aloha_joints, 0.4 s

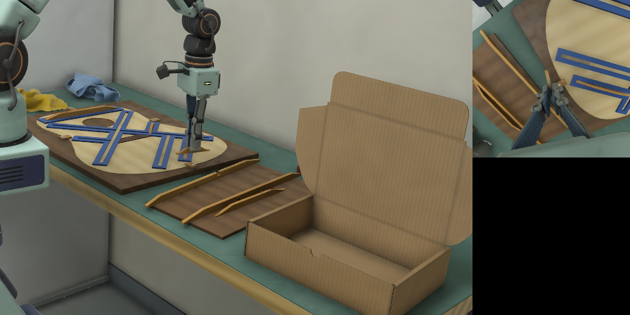R joints -14 35 -13 104 10 42 4, 518 34 90, 0 -1 -100, 14 99 -1, 6. Torso joints 356. Base. Camera -408 -1232 633, 60 72 -34, 78 -62 8
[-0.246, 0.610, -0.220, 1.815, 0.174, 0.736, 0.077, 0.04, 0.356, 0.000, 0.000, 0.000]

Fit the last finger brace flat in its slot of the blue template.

[-0.479, 0.581, -0.253, 1.879, 0.193, 0.715, 0.428, 0.00, 0.356, 0.000, 0.000, 0.000]
